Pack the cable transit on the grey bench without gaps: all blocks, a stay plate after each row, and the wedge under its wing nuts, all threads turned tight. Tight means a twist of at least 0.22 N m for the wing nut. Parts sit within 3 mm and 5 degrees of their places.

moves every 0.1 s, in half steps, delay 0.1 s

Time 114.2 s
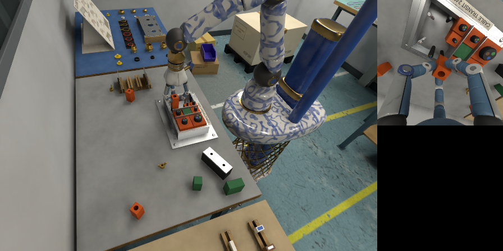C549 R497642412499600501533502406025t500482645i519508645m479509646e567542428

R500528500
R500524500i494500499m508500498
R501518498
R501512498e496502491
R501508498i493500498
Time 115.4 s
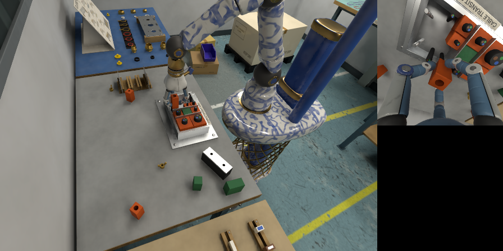C549 R497648412499600501533502406025t500482644i520508645m479509646e564543426

R501498498t500497500i502502500m498502500
R500494500t500497500i502502500m498502500
R500488500t500493501i505504500m496505500
R500482500t500493501i504505500
R500478500t500493502i503504501
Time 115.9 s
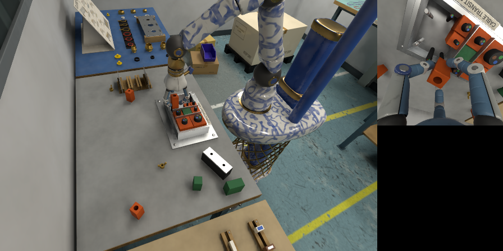C549 R497647412499600501533502406032t500478645i522510646m476510646e565543426

R500478500i501503501m499502501
R502486501
Rt500499500i500501500
Rt500499500
hold
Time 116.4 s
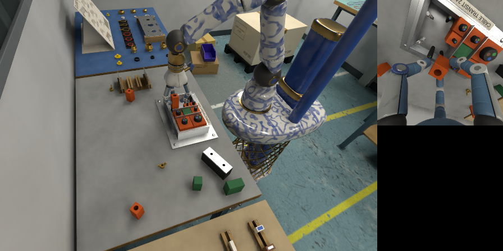C549 R497643412499600501533502406044t500470647i526515647m473515647e567542427

R499498502498500499500t500497500i502501500m499501500
R498496503492500498500t500496500i504502500m497502500
R497494505483500497500t500496500
R497492505480500496500
R500492504482500495500t500503500i497498500m504498500
R500494504486500497500t500505500i496498500
